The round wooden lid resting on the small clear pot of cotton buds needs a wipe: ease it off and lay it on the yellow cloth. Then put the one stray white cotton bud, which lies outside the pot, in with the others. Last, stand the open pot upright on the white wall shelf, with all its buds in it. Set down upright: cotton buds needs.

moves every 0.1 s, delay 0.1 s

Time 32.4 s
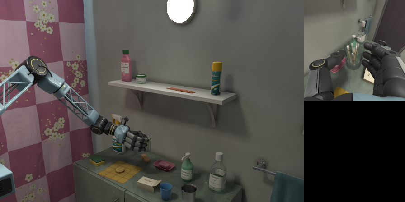C514 R490638585595530486485500401052t500461676i530534678m500536678r470534678e354534555

R494443495500494499500
R495443496500494499500
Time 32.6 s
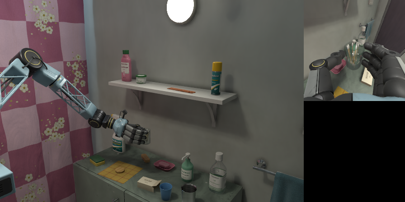C514 R488627584595530490490500401052t500461676i530534678m500536678r470534678e350524551

R496443497500494500500
R498442497500494500500
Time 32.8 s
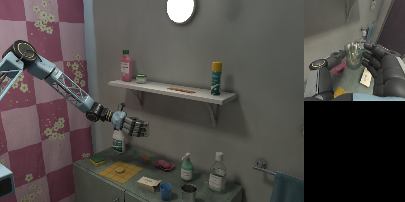C514 R487616584595529495494500400052t500461676i530534678m500536678r470534678e347516547

R498442499500493500500
R498443500500493499500
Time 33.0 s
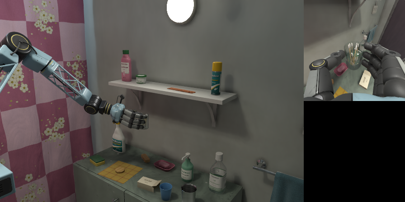C514 R486601583596530500500500400052t500461676i530534678m500536678r470534678e344502538

R498443501500493499500
R498443501500494500500
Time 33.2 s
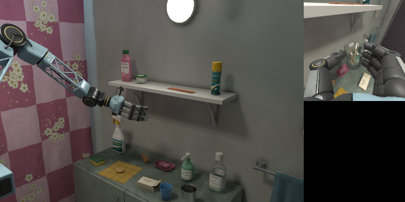C514 R486592583595529504504500400052t500461676i530534678m500536678r470534678e343498534

R499442501500494500500
R499443501500493500500
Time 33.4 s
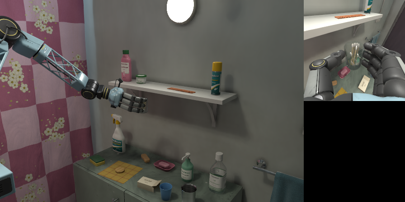C514 R485581584595529508508500400052t500461676i530534678m500536678r470534678e342491527

R500444502500493500500
R502445504500493500500
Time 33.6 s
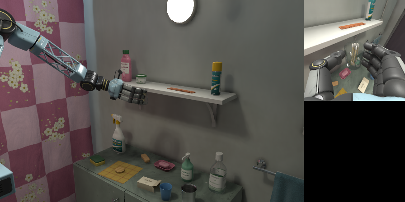C514 R485567584595530514514500401052t500461676i530534678m500536678r470534678e342480515

R509449512500494499500
R515457520500494499500
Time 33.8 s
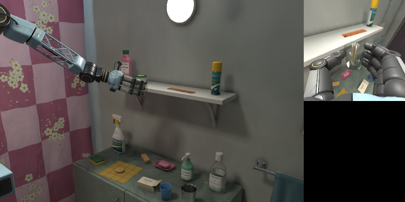C514 R485558585594530517517500402052t500461676i530534678m500536678r470534678e342478512

R523471529500496500500
R527484535500497500500
